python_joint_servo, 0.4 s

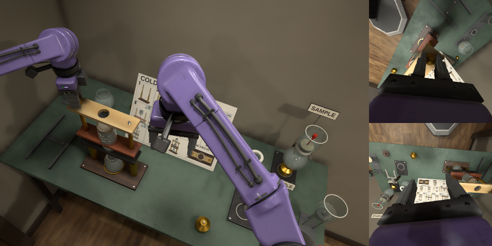R joints 140 39 77 92 1 -136 96, 431 -158 1203, 0 0 -100, -18 98 0, 74. L joints 123 33 69 77 -25 -116 11, 564 189 1073, 0 0 -100, 93 38 0, 25. Torso joints 698. Base. Camera 105 -226 1729, 60 9 -79, 28 -95 11
right.servo_j([2.436, 0.673, 1.347, 1.611, 0.014, -2.382, 1.684])
right.gripper.move(0.074)
left.servo_j([2.139, 0.582, 1.210, 1.353, -0.437, -2.024, 0.196])
left.gripper.move(0.025)
torso.move(0.698)
base.move(0.000, 0.000, 0.000)

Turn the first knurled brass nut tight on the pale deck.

right.servo_j([2.434, 0.675, 1.348, 1.615, 0.011, -2.380, 1.684])
left.servo_j([2.025, 0.610, 1.382, 1.355, -0.487, -2.134, -0.388])
left.gripper.move(0.014)
torso.move(0.699)
